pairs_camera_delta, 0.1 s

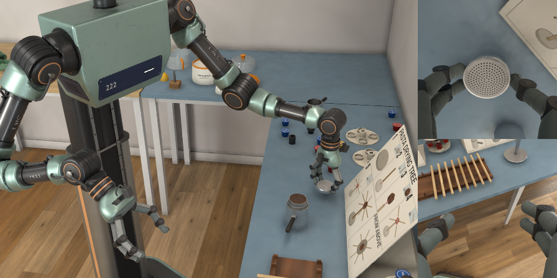R -135 235 1115, 69 73 -2, -51 46 -73, 83, tips 0 -51 145, 12 50 147, -12 50 147. L 383 150 1582, 4 86 52, 49 44 -75, 52, tips 0 35 145, 12 -34 146, -12 -34 146. Base. Camera 999, -4 -86 -51

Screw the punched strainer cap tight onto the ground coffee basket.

R: position x=-1 y=+0 z=+0 grip=+1 thumb thumb_x=+0 thumb_y=+0 thumb_z=+0 index index_x=+0 index_y=+0 index_z=+0 middle middle_x=+0 middle_y=+0 middle_z=+0 | L: position x=-10 y=-35 z=-29 rotation rx=-0.3 ry=+0.2 rz=-0.3 grip=-15 thumb thumb_x=+0 thumb_y=-13 thumb_z=-2 index index_x=+0 index_y=+10 index_z=-1 middle middle_x=+0 middle_y=+10 middle_z=-1 | base forward=+0 left=+0 turn_left=+0.0
